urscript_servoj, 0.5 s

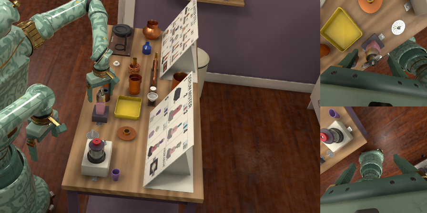R joints 127 38 -99 123 -102 103 -129, 401 -129 1000, 0 0 -100, 0 -100 0, 110. L joints -44 110 46 133 116 -87 -129, 382 303 882, 0 -1 -100, -56 -83 1, 86. Torso joints 239. Base. Camera 1005 -924 2066, -21 72 -66, 92 37 11
servoj([2.2171, 0.6638, -1.7265, 2.1499, -1.7833, 1.7931, -2.2562]) # right
rq_move(0) # right
servoj([-0.7737, 1.9211, 0.8107, 2.3233, 2.0201, -1.5215, -2.2597]) # left
rq_move(55) # left
set_torso([0.239])
set_base([0.000, 0.000, 0.0000])

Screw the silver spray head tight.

servoj([2.2223, 0.6635, -1.7237, 2.1492, -1.7802, 1.7971, -2.2579]) # right
servoj([-0.6617, 1.9638, 0.6850, 2.3400, 1.9971, -1.4605, -1.0519]) # left
set_torso([0.237])
